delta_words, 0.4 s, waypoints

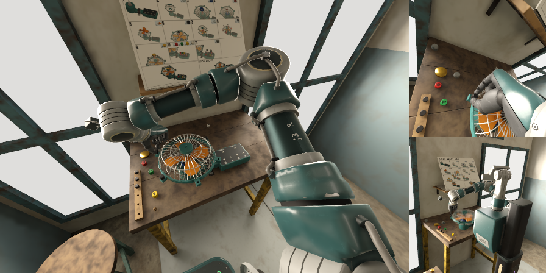R -186 364 350, 1 100 0, 15 0 99, 1, tips 16 36 124, 16 59 125, 7 45 63, -10 43 56, -22 42 51. Base. Head -21 43. Camera 498, -1 66 75, 100 2 0

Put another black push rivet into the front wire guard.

R down 1 tipaway 0 close 1t502516494i503485494m500499501r500500500l500500500 B500500500
